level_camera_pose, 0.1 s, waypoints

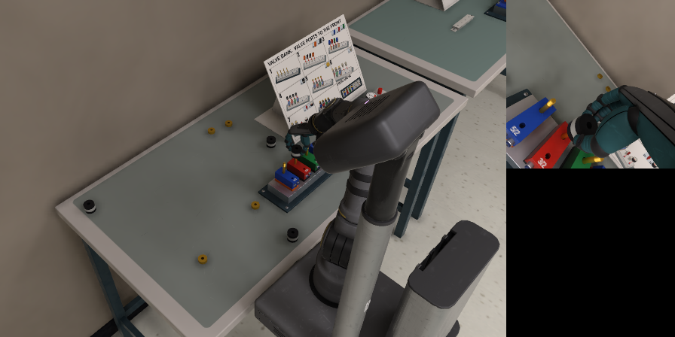R 131 1040 1098, -1 100 1, -80 -1 60, 23, tips 13 23 104, 20 59 105, 4 58 105. Base. Camera 1173, 0 71 70, 100 0 0
R533760524499600501420499560023t500500500i500500500m500500500 B500500500

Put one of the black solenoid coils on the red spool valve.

R533766524500600500420500560008t502524491i498487496m500488496
